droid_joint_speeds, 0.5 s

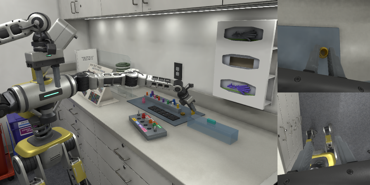R joints 151 27 -114 84 141 -105 52, 369 -135 406, 0 0 -100, 0 -100 0, 47. L joints 83 65 -98 35 78 -51 41, 485 746 48, 27 50 -83, 88 -48 0, 18. Torso joints 448. Base. Camera 1080 -510 610, -61 73 -31, 77 63 -4

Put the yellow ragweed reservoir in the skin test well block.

[0.00, 0.00, 0.00, 0.00, 0.00, 0.00, 0.00, 0.58, 0.37, 0.20, 0.04, 0.39, -0.28, -0.39, 0.12, 1.00, 0.000, 0.000, 0.000, 0.000]
